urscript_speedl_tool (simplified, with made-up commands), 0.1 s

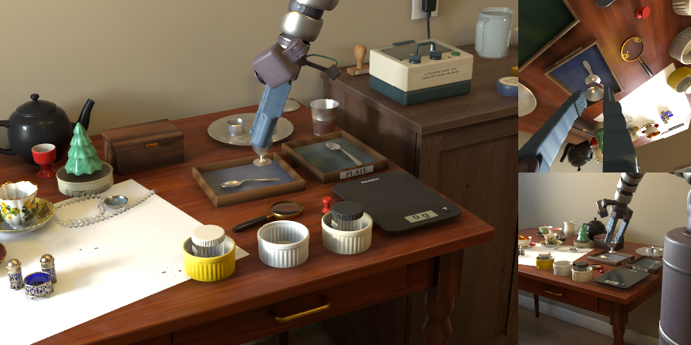R -14 655 1573, -34 93 -13, 5 -12 -99, 42. Camera 1515, -1 42 91, 100 3 0

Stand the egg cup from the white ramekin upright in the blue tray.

speedl(in_tool([0.005, -0.163, 0.060, 0.03, -0.02, 0.06]), a=5)
rq_move(192)
